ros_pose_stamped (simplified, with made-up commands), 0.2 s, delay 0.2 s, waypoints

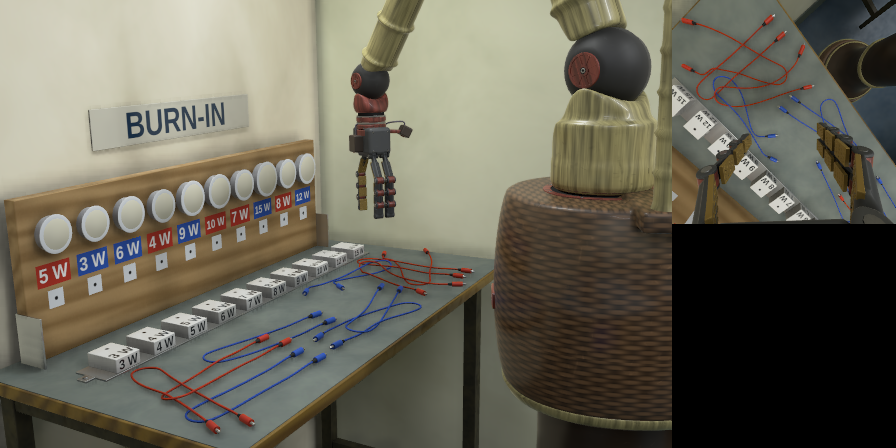R 454 -378 967, -1 3 -100, -52 85 3, 101. Base. Camera 238 1284 1309, 17 -96 -22, -98 -17 -3
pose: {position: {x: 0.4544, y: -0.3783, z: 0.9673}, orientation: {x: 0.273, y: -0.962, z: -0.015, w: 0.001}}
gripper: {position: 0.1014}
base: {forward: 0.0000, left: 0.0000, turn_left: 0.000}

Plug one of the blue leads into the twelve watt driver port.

pose: {position: {x: 0.5553, y: -0.3559, z: 0.8990}, orientation: {x: 0.609, y: -0.792, z: -0.021, w: -0.018}}
gripper: {position: 0.0429}
base: {forward: 0.0007, left: 0.0004, turn_left: 0.000}
